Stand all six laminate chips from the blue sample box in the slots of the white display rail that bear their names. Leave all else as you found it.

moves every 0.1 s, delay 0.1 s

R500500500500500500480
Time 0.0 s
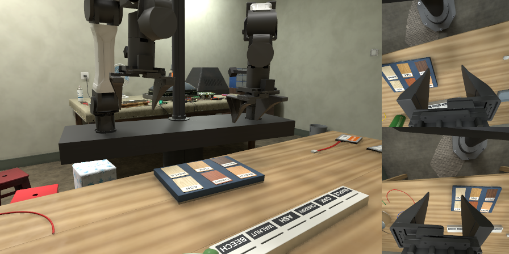C513 R469525396500600500592500539075 L538537422499600500592501539075

R504502498 L508500498500497500500
R509506496500499500500 L519499495500494500500
R517513491500498499500 L532498492500489500500
R525520485500497498500 L542497490500486500500
R532527480500496498500 L549496490500484500500
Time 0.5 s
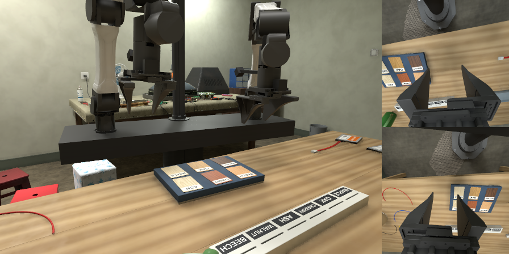C513 R474528394501600500591499541055 L547536420500600500588500547075

R536532478500496498500 L554496493500483500500
R538536479501495498500 L558496496500481501500
R537539481501495498500 L558496499500481501500
R531538484501496498500 L556496502500482500500
R523535487500497498500 L553497505500482500500
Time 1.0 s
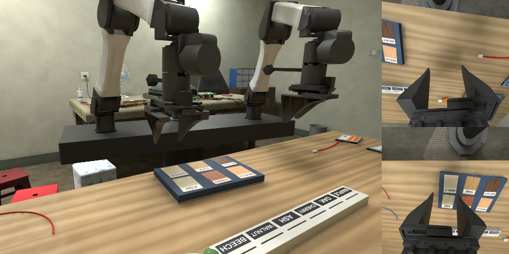C513 R490544384505600501588496548055 L572535417500600499571501570075

R515529492500497499500 L547498507500484500500
R508522496 L541499508500487500500
R503515498 L529499507500490500500
R501507499500499499500
L504499502
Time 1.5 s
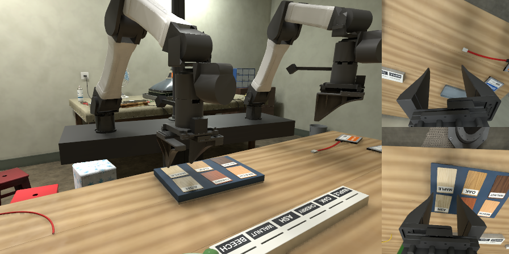C513 R495554381506600501586495550055 L591534420500600499555501584075

hold
hold
R500504499
R499509498
R499513498501500499500
R500513499
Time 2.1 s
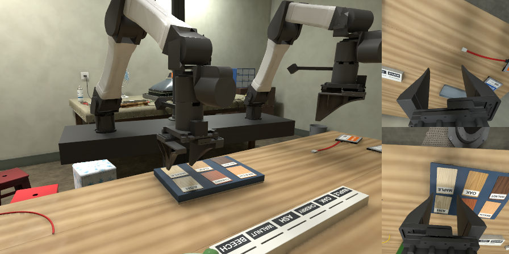C513 R495556380506600501586494551055 L592534420500600499554501584075

R500512500
R498512501500499501500
R498510501
R498506500500500501482
hold
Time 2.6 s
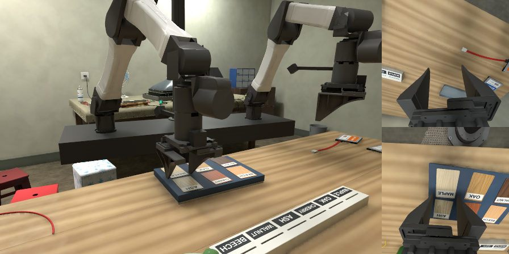C513 R495561380507600501586494551055 L592534420500600499554501584075

hold
hold
hold
R499503500500500500490
R500498500
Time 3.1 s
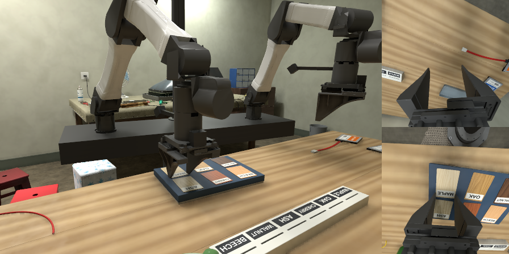C513 R495561380507600501586493550044 L592534420500600499554501584075

R504492500498499499500
R509486499496499497500
R520480496493500495500
R532477494489501493500
R544477492486501491500
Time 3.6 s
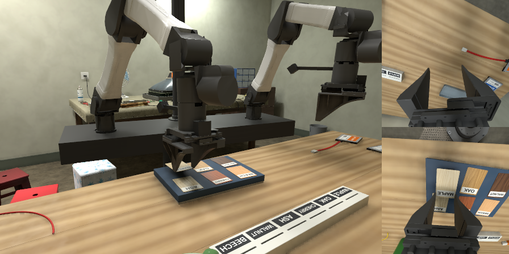C513 R500555380511599495586493551044 L592534420500600499554501584075

R553478490484501489500
R557480489483501489500
R558480490482501488500
R558483490482501488500
R559486490482501488500
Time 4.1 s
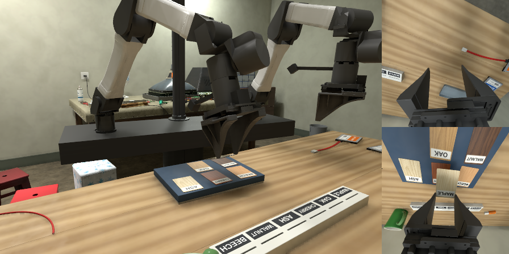C513 R524545375528591469585492552044 L592534420500600499554501584075

R558488488482501489500
R557489486482501489500
R555490485482501488500
R554491485482501488500
R555493483482501488500
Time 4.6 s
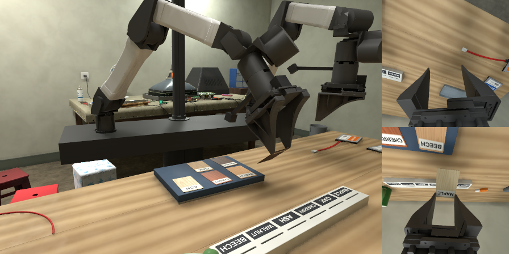C513 R551540370543572445584491554044 L592534420500600499554501584075

R554494481482501488500
R551497482483501489500
R547499481484501490500
R537502480486501491500
R527505479488501492500
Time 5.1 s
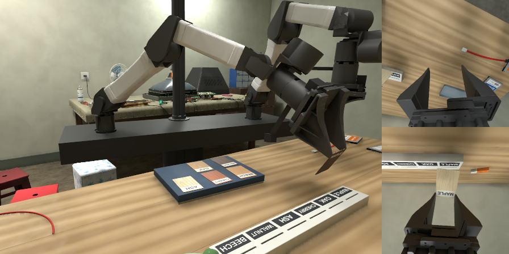C513 R574538361553545428583490555044 L592534420500600499554501584075

R518506481490501494500
R512507485493500496500
R506505491495500498500
R502503495
hold
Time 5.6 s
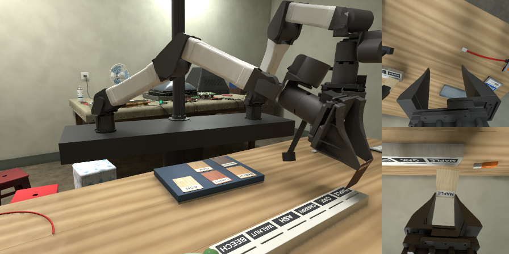C513 R581541355555532423583491556044 L592534420500600499554501584075

hold
R500501499
R500502498499500501500
R499503496498499503500
R499503495497498504500
R499504495497498504500
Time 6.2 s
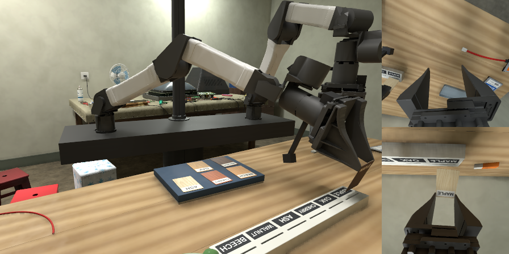C513 R581541354555531423583493556044 L592534420500600499554501584075

hold
hold
hold
R501503498
R501506497
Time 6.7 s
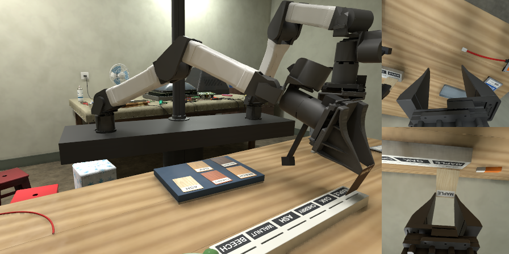C513 R581542353555531423582497557044 L592534420500600499554501584075

R500507497
R499506498
R499504498
R499505499
R499504500
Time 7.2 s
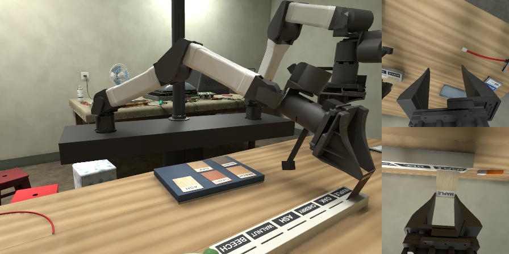C513 R581545351555531423582497557044 L592534420500600499554501584075

R498504500500500501500
R498505501
hold
hold
R498506501500499502509
hold
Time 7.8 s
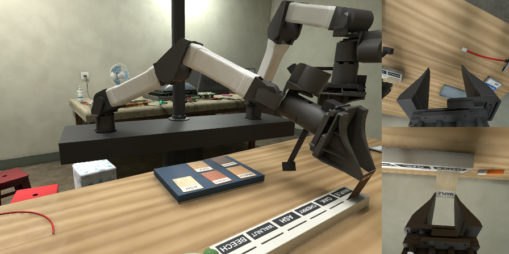C513 R581544351555530422582497557044 L592534420500600499554501584075

R499505502
R500504506502500503500
R499503508503500504509
R497504508503500505500
R495505510
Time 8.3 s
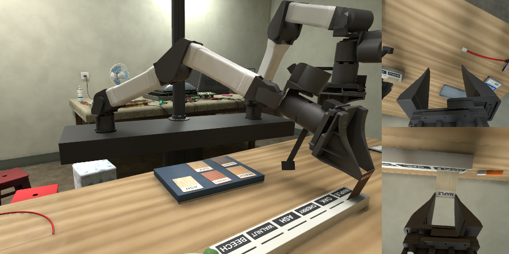C513 R581544353555531423582497557045 L592534420500600499554501584075

R493507511502500504500
R493508510
R495508507
R497505504
hold
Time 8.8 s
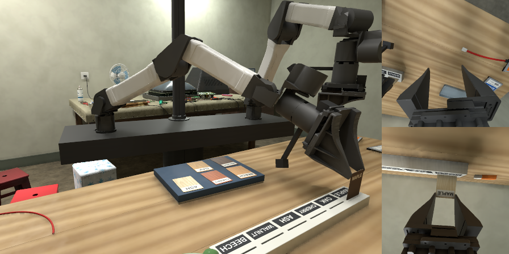C513 R579546356554534423582499557045 L592534420500600499554501584075

hold
R498504502501500501510
hold
hold
R499501501
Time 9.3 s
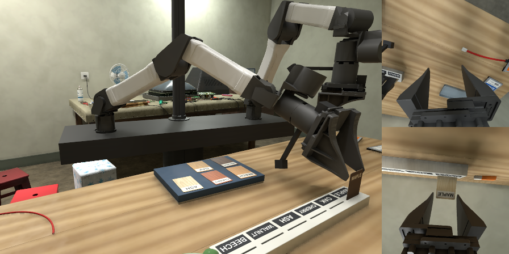C513 R579547357554534423582499557055 L592534420500600499554501584075

R499500501501500501500
R498497504502500501500
R495491508504500502500
R488488515508501503500
R480488521512501506500
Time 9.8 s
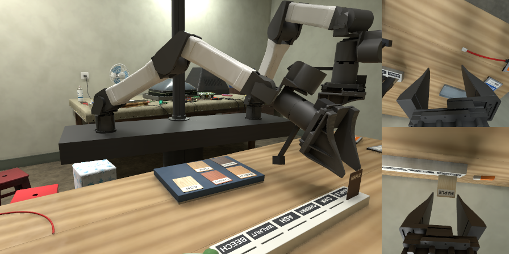C513 R577545359553538424582499557055 L592534420500600499554501584075

R470491524515501508500
R462495524517502509500
R458499525518502510500
R455501524519502510500
R455503522519501509500
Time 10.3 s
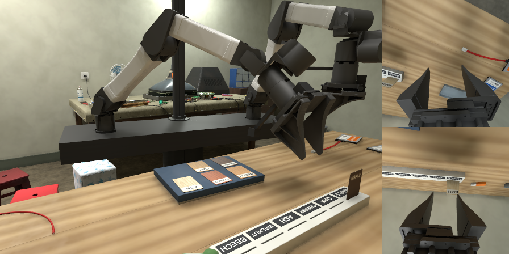C513 R562542369544563436584496554055 L592534420500600499554501584075

R454504521519501509500
R453505520519501510500
R453506519519502510500
R453508519519502510500
R453510518519501510500
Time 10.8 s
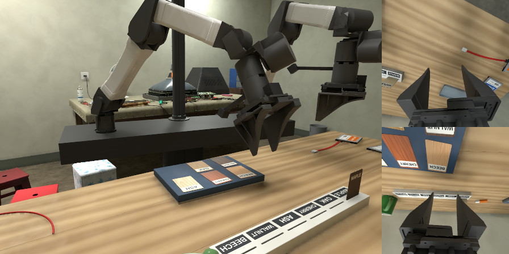C513 R540545378531585458586494551055 L592534420500600499554501584075

R453511518519501510500
R455512517518501509500
R458513515517502509500
R461515513517501509500
R468516510515501507500
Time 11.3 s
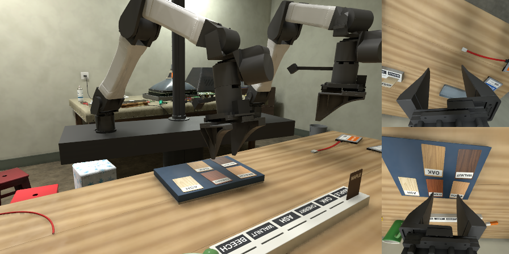C513 R519551386516598485588493547055 L592534420500600499554501584075

R474517508512501506500
R482516505509501505500
R490512503506500504500
R495508501504500502500
hold
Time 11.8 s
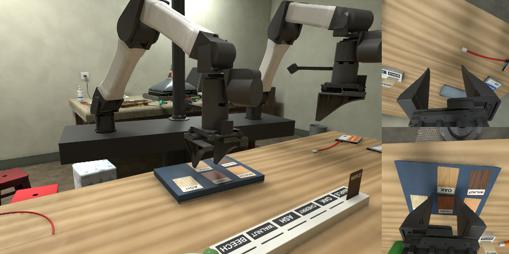C513 R510557388507600500589493545055 L592534420500600499554501584075

R500501501
hold
R500501500
R500504501501500500500
R501507501502500500500
R500511501
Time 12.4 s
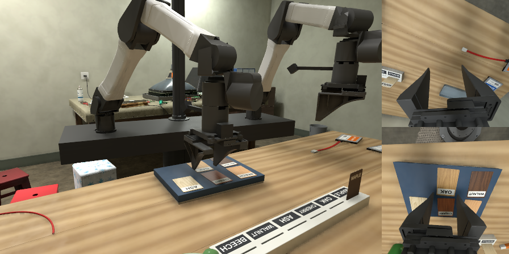C513 R510559388507600502589493544055 L592534420500600499554501584075

R498512501501500501500
R498508500
R498507500501500501482
hold
R498506500500500501500
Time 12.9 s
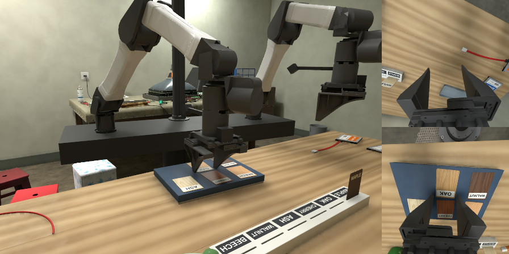C513 R510561388507600503589493544045 L592534420500600499554501584075

hold
R499506500
R500501500
R502495499500500499490
R505489498497500498500
R511484496494499497500
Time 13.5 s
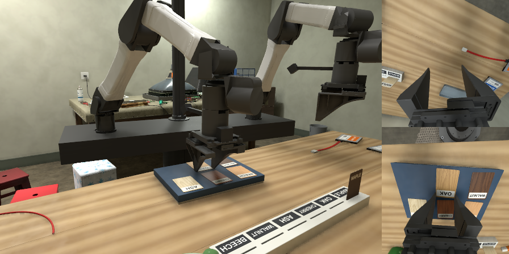C513 R510560389507600503589492544044 L592534420500600499554501584075

R519478489490499494500
R528476482486499492500
R534477477483499491500
R538479474482499490500
R539482474482499490500
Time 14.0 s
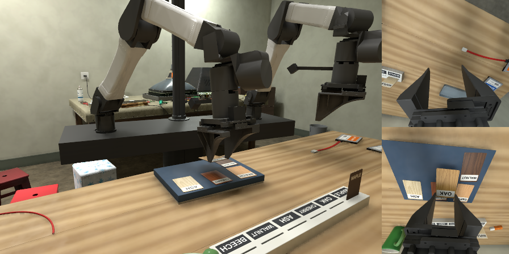C513 R520551383517598486588492547044 L592534420500600499554501584075

R539484474481499490500
R538486474481500490500
R539488474482499489500
R540489474481499489500
R540490473481499489500
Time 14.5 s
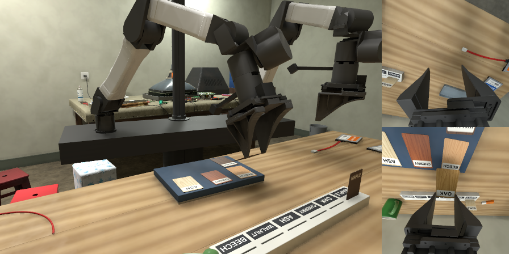C513 R538544371532585459586492551044 L592534420500600499554501584075

R538491473481499490500
R537492474481499490500
R535494474481499490500
R534495474481499490500
R532498475482499490500
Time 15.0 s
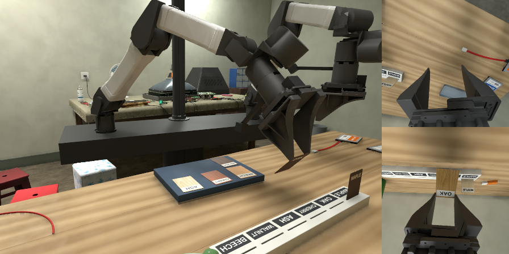C513 R555540359546562437584494554044 L592534420500600499554501584075

R528500475483499491500
R521503477485500492500
R515505479488500493500
R510506484491500495500
R507505490494500497500
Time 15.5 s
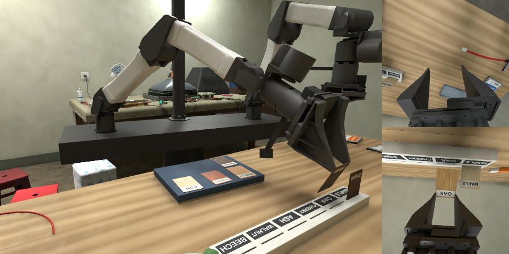C513 R567540348554537424582496557044 L592534420500600499554501584075

R503504494496500498500
hold
R500500498
hold
hold
R499503498
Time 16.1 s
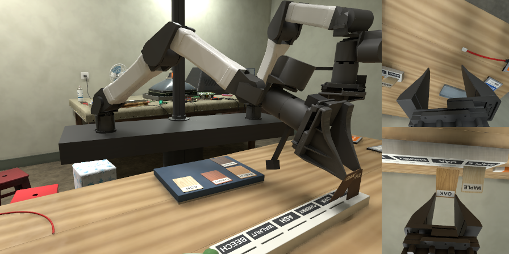C513 R569542345555531423582496557044 L592534420500600499554501584075

R499507496499500500500
R500507496
R500506497
R499505498
R499505499
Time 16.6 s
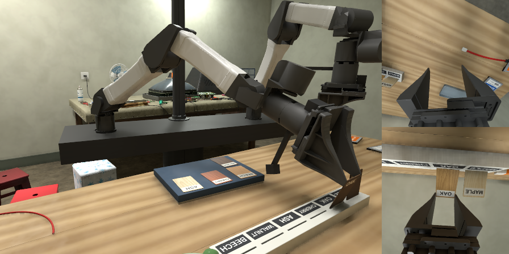C513 R569544344555530422582497557044 L592534420500600499554501584075

R499504500
R499503500
hold
hold
R498504501501500501509
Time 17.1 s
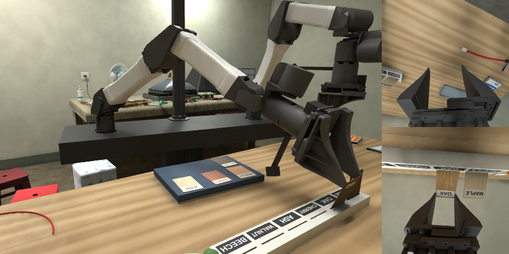C513 R569544344555530422582496557044 L592534420500600499554501584075

hold
R499504503
R500503506501499503500
R498503507502499504500
R496504509502500505509
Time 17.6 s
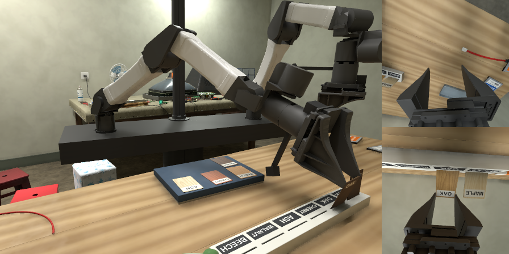C513 R569544345556530422582497557045 L592534420500600499554501584075

R495506510502500505500
R495507510
R495507509502500503500
R495507507
R496505505
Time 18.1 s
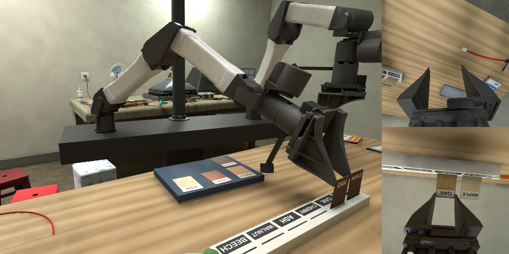C513 R567545349554534423582499557045 L592534420500600499554501584075

hold
hold
hold
R499503501501500502510
hold
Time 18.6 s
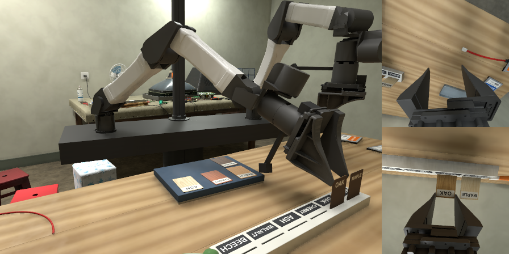C513 R567546349554534423582499557047 L592534420500600499554501584075

R499501501500500501500
hold
R499500502501500501500
R498495504503500501500
R495491508506500502500
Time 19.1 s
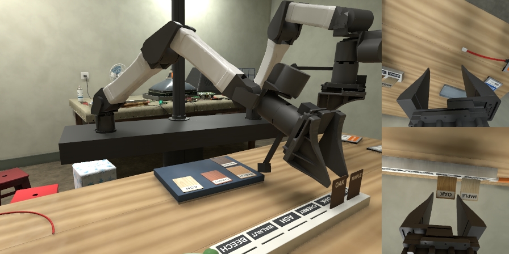C513 R566546350554535423582500557055 L592534420500600499554501584075

R491489514510500504500
R483489518513500507500
R476492519516501509500
R472495520518501510500
R469498519519500511500
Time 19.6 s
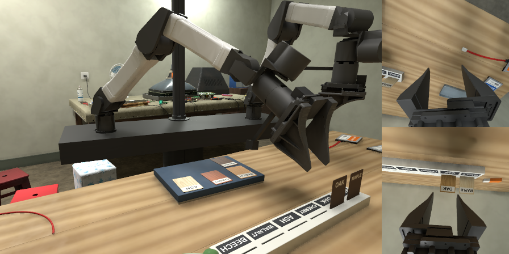C513 R559542356549554432583497556055 L592534420500600499554501584075

R467500518519500511500
R467501517518500510500
R468503516518501510500
R468505515519501510500
R468507513519500510500
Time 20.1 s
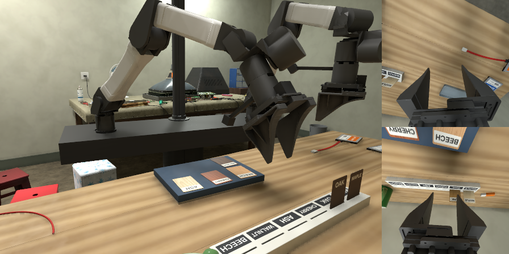C513 R544543364537579452584495555055 L592534420500600499554501584075

R467510513519500511500
R467512513519500511500
R467513512519501511500
R468515512518500510500
R471516511518500510500
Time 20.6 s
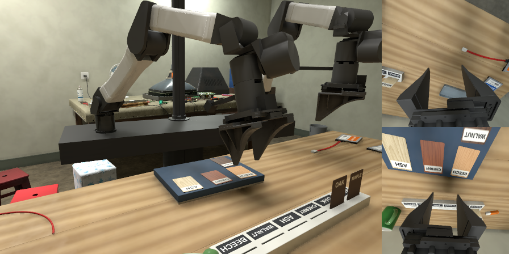C513 R529548370521595478585493552055 L592534420500600499554501584075

R475517509516500509500
R480518506513500508500
R486516504510500506500
R492513503508500504500
R496509502505500503500
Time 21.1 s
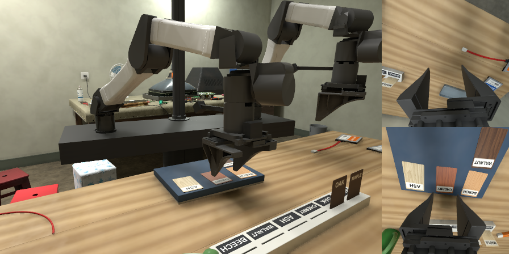C513 R520556373509600499586492551055 L592534420500600499554501584075

R499505501503500502500
hold
R500500501
hold
hold
R499504500500500500500
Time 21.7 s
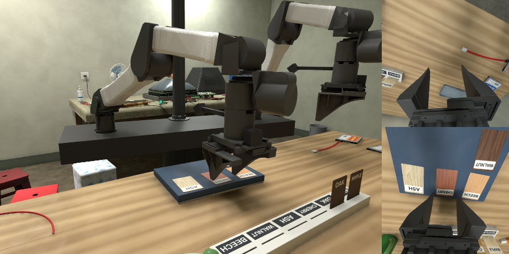C513 R519557373507600502586493550055 L592534420500600499554501584075

R499508499
R499512499500500501500
R499511498
R498509499500500501500
R498507500500500501482
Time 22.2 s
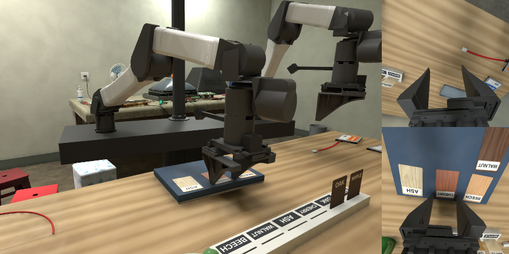C513 R519560372507600502586493550055 L592534420500600499554501584075

hold
hold
R499507499
R499506499
R500500499500500500490
R502494498499500499500
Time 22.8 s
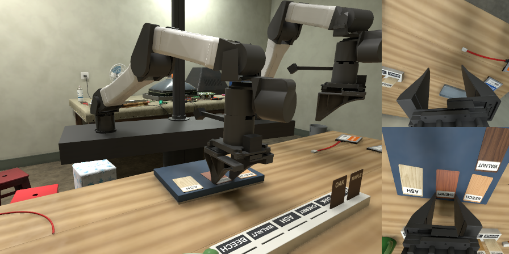C513 R519560373507600502586493550044 L592534420500600499554501584075

R504489498497499498500
R506484497494499497500
R511478492490500494500
R517475486486500492500
R523475481483500490500
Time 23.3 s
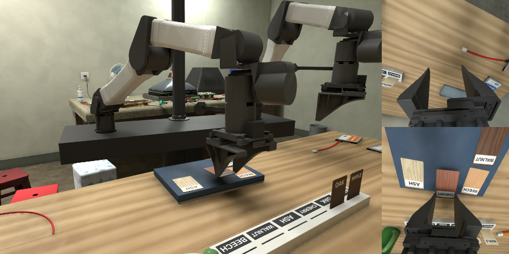C513 R522554371512599494586493551044 L592534420500600499554501584075

R526477479482500489500
R527480478482500489500
R527483478482500489500
R527486477481500489500
R527488478481500489500
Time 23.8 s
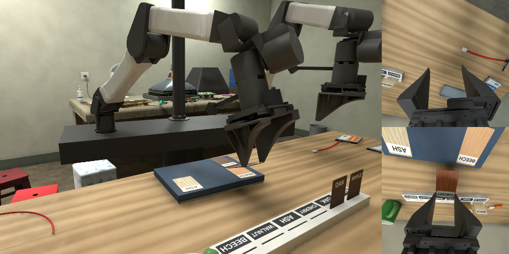C513 R534545361528590467584493554044 L592534420500600499554501584075

R526490478481500489500
R525492479482500489500
R525492479481500488500
R524493478481500488500
R523494478481500489500
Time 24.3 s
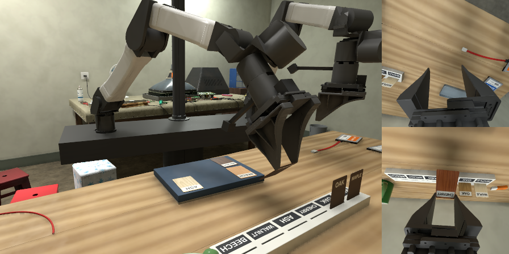C513 R546541351543570443583494555044 L592534420500600499554501584075

R522496479481500489500
R520498480482500489500
R516502481484500490500
R512503483486500492500
R508504485488500494500
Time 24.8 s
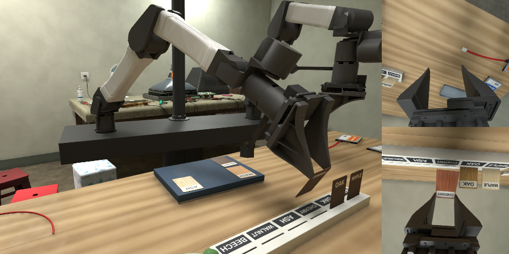C513 R555540342553542427582496557044 L592534420500600499554501584075

R505504488491500495500
R503504492494500496500
hold
hold
R500501499
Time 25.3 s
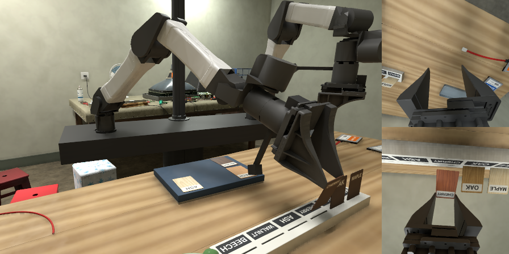C513 R557541338555531423582497557044 L592534420500600499554501584075

hold
hold
R500504497500500501500
R500508496
R500509496
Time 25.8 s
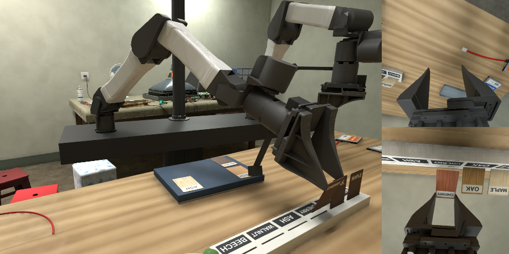C513 R557543337555531423582497557044 L592534420500600499554501584075

R499508497
R499505498
R498505499500500501500
R498504499
hold
